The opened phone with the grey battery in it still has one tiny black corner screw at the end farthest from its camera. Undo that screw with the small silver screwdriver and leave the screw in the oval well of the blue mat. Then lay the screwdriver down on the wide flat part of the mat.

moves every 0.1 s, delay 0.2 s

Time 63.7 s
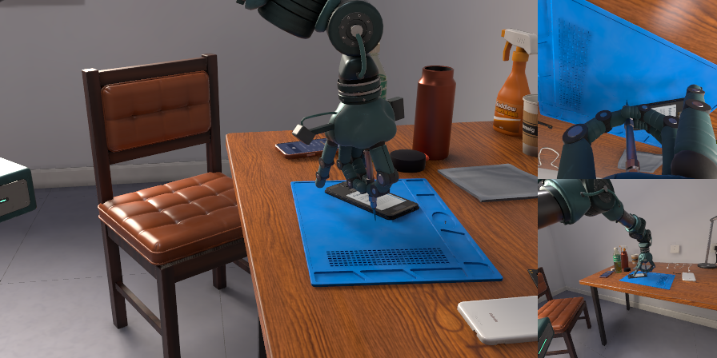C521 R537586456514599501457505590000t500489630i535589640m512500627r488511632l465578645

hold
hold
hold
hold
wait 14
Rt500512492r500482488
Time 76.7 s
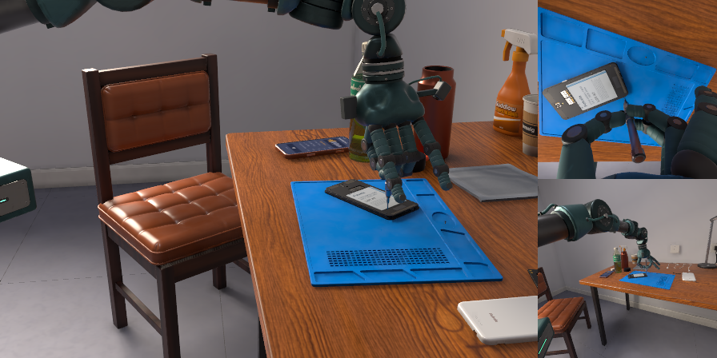C521 R545582461509599490524488404000t500489628i535595635m512506630r488506630l465588640

R499501500502530498500
R499500499501515499500
hold
hold
hold
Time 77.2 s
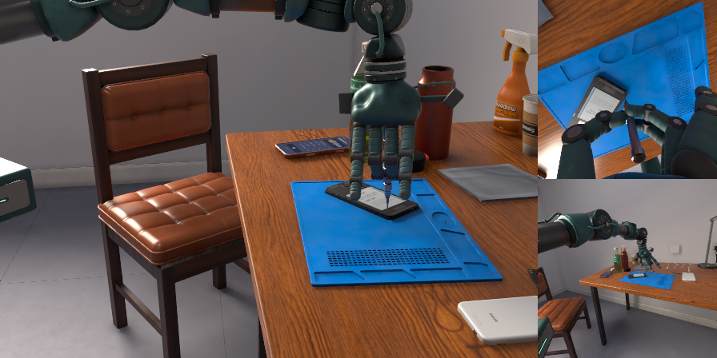C521 R545582461506599488469491405000t500489628i535595635m512506630r488506630l465588640

R500501501
R500502501
R500503501
R500503500
R500503500
R499504500
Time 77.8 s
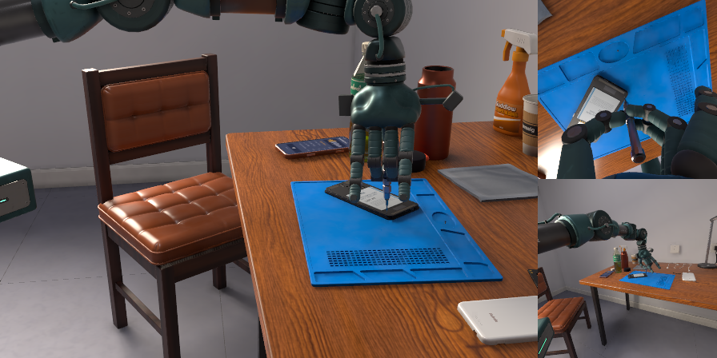C521 R545583461506599488470491405000t500489628i535595635m512506630r488506630l465588640

R500503500501500500500
hold
hold
R500501500
hold
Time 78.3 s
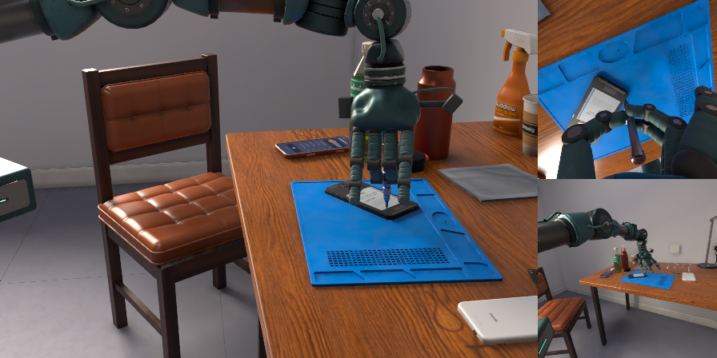C521 R545584461506599489470491405000t500489628i535595635m512506630r488506630l465588640

hold
R500499499500500501500
R500498499501500501500
R500499500
R500500500
R500503501
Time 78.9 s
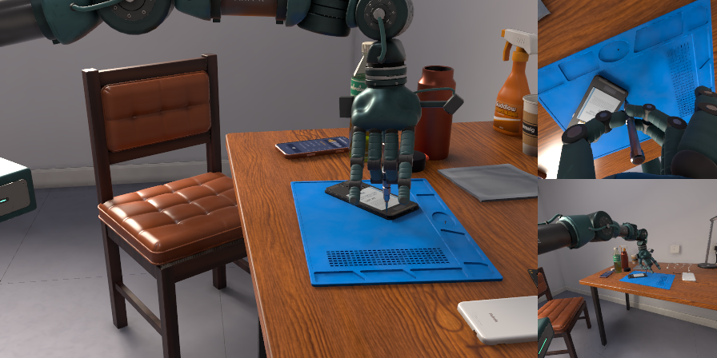C521 R545583461505599490470492405000t500489628i535595635m512506630r488506630l465588640

R500503500
hold
hold
R500502500499489501500
R500502500498476502500
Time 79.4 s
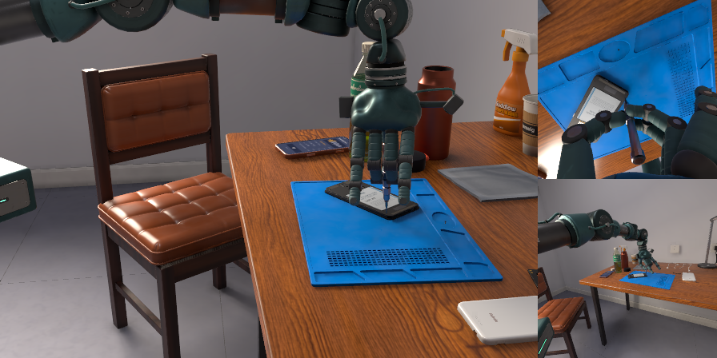C521 R545584461506599490470492405000t500489628i535595635m512506630r488506630l465588640

R500501500497462503500
R501501500497454503500
R501501500498449502500
R500501500498449502500
R499501499499449501500
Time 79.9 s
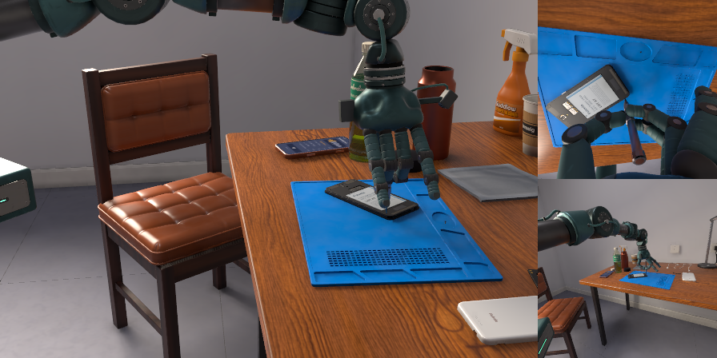C521 R545584461508599490523488403000t500489628i535595635m512506630r488506630l465588640

R500501500500449501500
R500501498501449501500
R500502499500449500500
R500501498500449500500
R500501498501449500500
